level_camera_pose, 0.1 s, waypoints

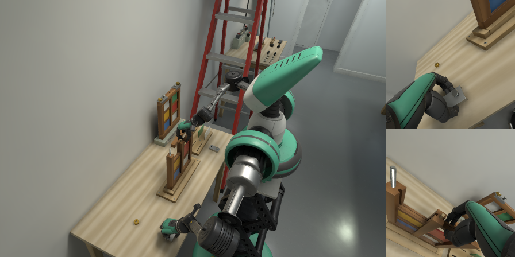R -4 887 1017, 1 100 0, -90 1 43, 13, tips 15 32 124, 24 59 125, 6 60 125, -10 43 56, -22 42 51. L -44 1144 622, 0 100 0, 90 0 -44, 32, tips 15 -22 124, 23 -68 125, 6 -69 124, -10 -43 56, -22 -41 51. Base. Camera 1158, 3 62 78, 100 -5 0
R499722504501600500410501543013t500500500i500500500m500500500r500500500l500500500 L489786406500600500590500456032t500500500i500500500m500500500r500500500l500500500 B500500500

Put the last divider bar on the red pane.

R499733504500600500409500541000t501519494i498489496m499492497r501499500 L489786405499600501590501457017t502480495i499510497m499508497l501501501
